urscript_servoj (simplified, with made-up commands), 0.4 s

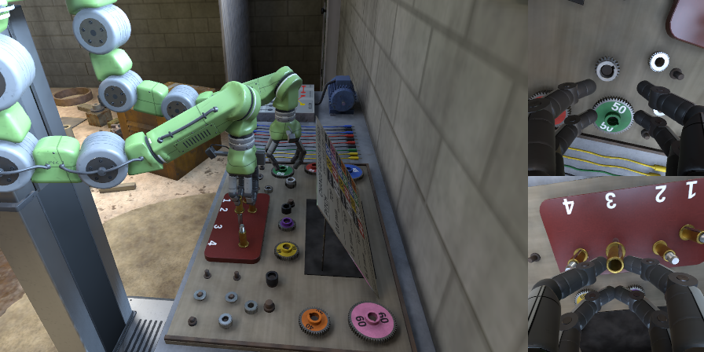R joints -23 -12 78 46 120 147 59, 477 -28 128, 0 0 -100, 9 100 0, 13, tips 18 -15 146, 18 14 146, -18 4 146, -18 -8 146. L joints 3 4 59 45 128 138 140, 560 222 88, 0 0 -100, -97 -26 0, 41, tips 18 29 146, 18 -28 147, -18 -28 147, -18 28 147. Torso joints 760. Base. Camera 625 -765 656, -11 84 -53, 99 11 -4
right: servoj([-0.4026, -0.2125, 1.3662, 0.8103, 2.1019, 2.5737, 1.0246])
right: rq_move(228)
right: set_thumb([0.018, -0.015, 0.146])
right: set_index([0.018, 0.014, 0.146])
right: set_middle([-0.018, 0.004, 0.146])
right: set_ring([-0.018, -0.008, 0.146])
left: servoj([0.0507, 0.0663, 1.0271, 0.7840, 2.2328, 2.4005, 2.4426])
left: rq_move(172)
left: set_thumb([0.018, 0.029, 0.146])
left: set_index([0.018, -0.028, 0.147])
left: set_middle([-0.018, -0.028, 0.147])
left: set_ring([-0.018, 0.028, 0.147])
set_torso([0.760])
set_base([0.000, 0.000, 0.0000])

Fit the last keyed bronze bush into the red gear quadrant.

right: servoj([-0.4042, -0.1998, 1.2383, 0.8827, 2.1743, 2.4821, 1.0983])
right: rq_move(254)
right: set_thumb([0.018, -0.008, 0.144])
right: set_index([0.018, 0.005, 0.143])
right: set_middle([-0.018, -0.007, 0.141])
right: set_ring([-0.018, 0.002, 0.142])
left: servoj([0.0489, 0.1348, 0.9373, 0.7608, 2.2921, 2.3184, 2.4273])
left: rq_move(170)
left: set_index([0.018, -0.029, 0.147])
